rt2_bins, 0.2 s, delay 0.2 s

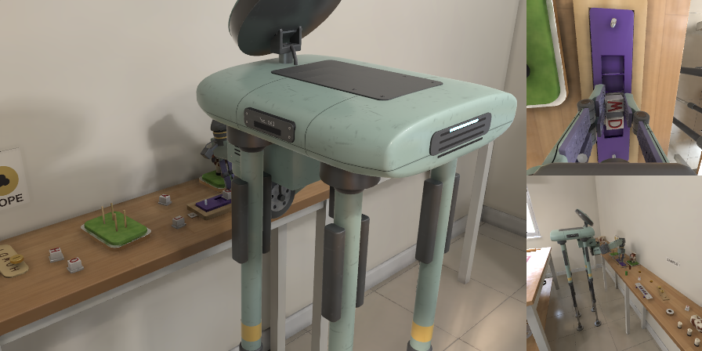R 513 -141 907, -14 -11 -98, -99 1 14, 25. Base. Camera -626 729 1554, 70 -60 -40, -65 -76 0

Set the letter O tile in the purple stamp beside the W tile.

0 128 128 128 128 128 128 171 128 128 128
